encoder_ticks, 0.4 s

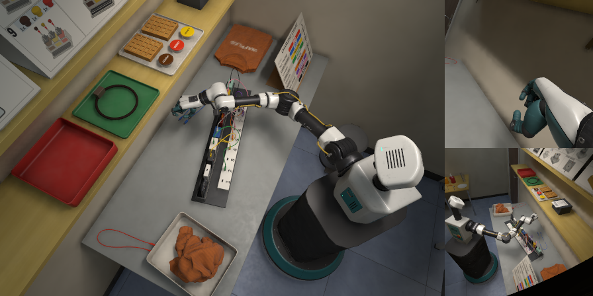R joints 18 79 79 75 -32 7, 545 -675 221, 52 -5 -85, 82 -24 51, 13, tips 17 27 106, 17 67 108, 6 43 74, -10 40 66, -22 39 59. Torso joints 277. Base. Camera 689 66 1352, -20 -40 -89, -91 42 2
2251,2942,2951,2899,1682,2127,13,17,27,106,17,67,108,6,43,74,-10,40,66,-22,39,59,277,0,0,2048

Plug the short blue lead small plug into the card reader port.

2248,2944,2953,2898,1685,2130,13,17,27,106,17,67,108,6,44,74,-10,40,66,-22,39,59,277,11,-13,2049
